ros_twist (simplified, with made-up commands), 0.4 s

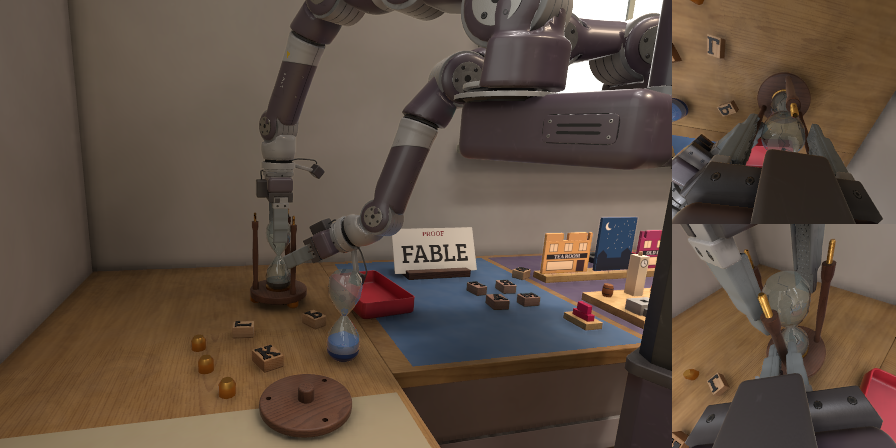R 475 249 106, 79 36 -50, 41 -91 0, 12. L 527 257 155, 0 0 -100, 92 -39 0, 72. Base. Camera -255 704 365, 77 -60 -21, -61 -79 3

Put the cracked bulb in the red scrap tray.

right_twist: {linear: {x: 0.000, y: 0.000, z: 0.000}, angular: {x: 0.00, y: 0.00, z: 0.00}}
right_gripper: {position: 0.000}
left_twist: {linear: {x: 0.002, y: -0.001, z: 0.000}, angular: {x: 0.00, y: 0.00, z: 0.00}}
left_gripper: {position: 0.053}
cmd_vel: {linear: {x: 0.000, y: 0.000}, angular: {z: 0.000}}
